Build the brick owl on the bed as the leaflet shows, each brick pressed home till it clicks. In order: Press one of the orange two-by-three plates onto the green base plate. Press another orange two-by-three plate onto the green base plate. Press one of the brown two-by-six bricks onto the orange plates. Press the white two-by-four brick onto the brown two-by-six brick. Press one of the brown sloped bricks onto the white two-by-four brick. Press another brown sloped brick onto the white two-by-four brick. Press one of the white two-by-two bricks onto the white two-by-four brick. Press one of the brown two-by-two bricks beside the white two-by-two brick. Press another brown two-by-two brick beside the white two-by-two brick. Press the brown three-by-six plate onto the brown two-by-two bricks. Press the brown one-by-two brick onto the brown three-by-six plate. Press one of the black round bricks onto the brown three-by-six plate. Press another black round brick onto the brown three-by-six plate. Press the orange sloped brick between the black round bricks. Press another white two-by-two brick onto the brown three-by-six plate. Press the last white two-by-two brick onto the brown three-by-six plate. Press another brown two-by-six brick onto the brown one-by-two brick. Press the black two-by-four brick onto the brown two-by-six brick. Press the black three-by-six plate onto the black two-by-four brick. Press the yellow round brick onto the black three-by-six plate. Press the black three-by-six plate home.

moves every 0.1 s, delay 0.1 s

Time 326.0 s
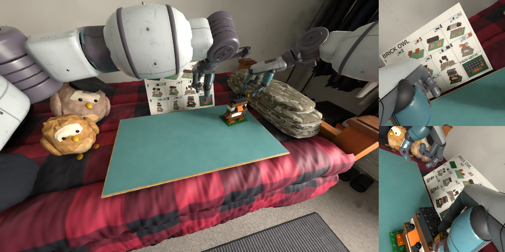C542 R571571393484598507409483537004t521542653i524576654m509556578e654517282 L512568376500600500537500407038t522482643i522402645m509446593e411519315

Rt500497500
Rt500497500m500500502
Rt500497500m500499507
R500499500t500497500
R500493500m500497507
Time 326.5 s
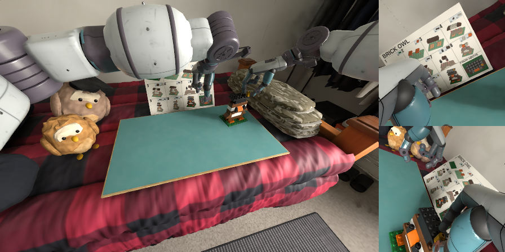C542 R571570393484598507409483537010t521538653i523580654m509556581e654517282 L512568376500600500537500407038t522482643i522402645m509446593e411519315

R501487500500500499500m500500504
R505483498497500494500t500499500
R509485496495499489500m500500503
R509493496495499489500m500500503
R508502497496500491500
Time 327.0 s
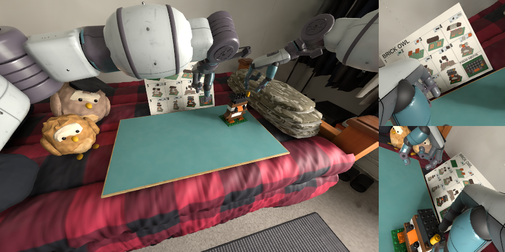C542 R573564392492600504408491537012t521536653i523581654m509555588e652513283 L512568376500600500537500407038t522482643i522402645m509446593e411519315

R505504499m499500503
R502504499499500498500
R500503500m500500502
R499504500
R499504500
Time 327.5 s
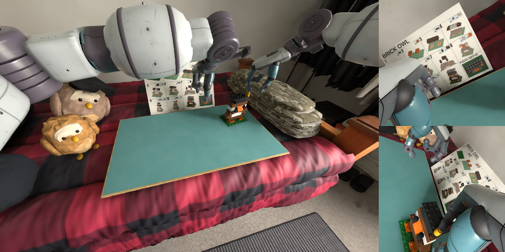C542 R576566391500600500407500537011t521535653i523581654m508554592e651511284 L512568376500600500537500407038t522482643i522402645m509446593e411519315

R500505500
R500507500i500501500
R500507500i500501501
R500507500
Ri499503501
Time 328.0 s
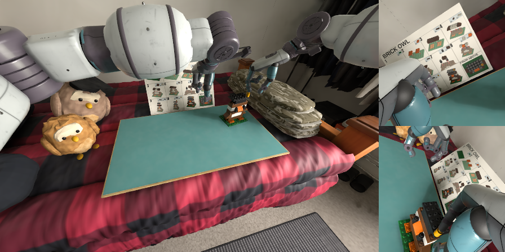C542 R575567391500600500407499537011t521535653i523579654m509554592e651511285 L512568376500600500537500407038t522482643i522402645m509446593e412520316

R501507500i499504501 L500501501
Ri499505501
R501506500
R501502500i499506501
R501498500
R500496500i499505501
Ri500501500
R499498500i500498500
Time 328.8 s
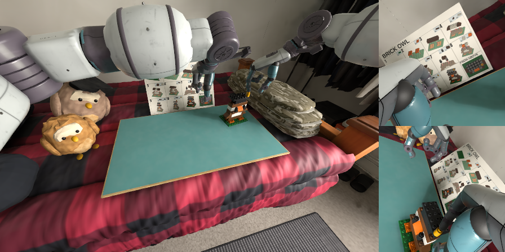C542 R575566391500600500407500537013t521535653i523584655m509554593e651511284 L512568376500600500537500407038t522482643i522402645m509446593e411520315

Ri500497499
hold
hold
R495499499
R489498498
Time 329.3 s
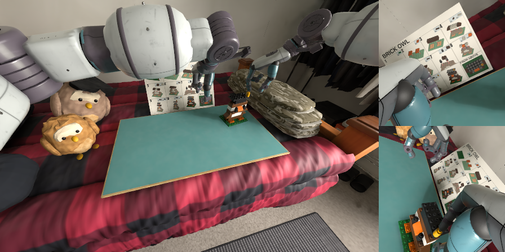C542 R575565391500600500407500537012t521535653i523581654m509554593e651510284 L512568376500600500537500407038t522482643i522402645m509446593e411520315

R481498497e496500506
R475500497
R474506497
R477509496
R486512497
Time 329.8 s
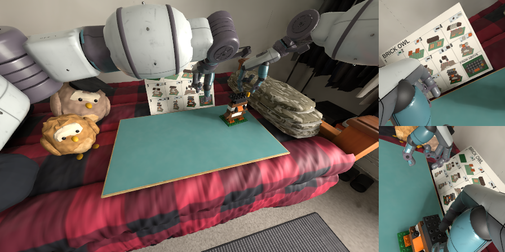C542 R564566389501600500407501537012t521535653i523581654m509554593e648509287 L512568376500600500537500407038t522482643i522402645m509446593e412519315

R494513499
R499511500
R500507500
R500505500
R500505500
